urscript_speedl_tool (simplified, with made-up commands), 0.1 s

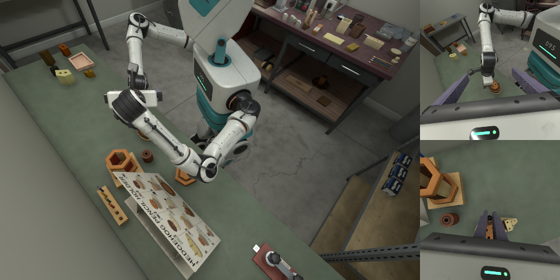R -337 818 602, -32 94 -11, -32 0 95, 14. L -223 523 521, -22 60 77, 97 10 21, 128. Base. Camera 1789, 6 84 54, 100 -7 0

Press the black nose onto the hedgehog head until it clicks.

right: speedl(in_tool([-0.006, 0.102, 0.027, -0.21, 0.00, 0.60]), a=5)
right: rq_move(255)
left: speedl(in_tool([0.000, 0.000, 0.000, 0.00, 0.00, 0.00]), a=5)
left: rq_move(0)
set_base([0.000, 0.000, 0.00])
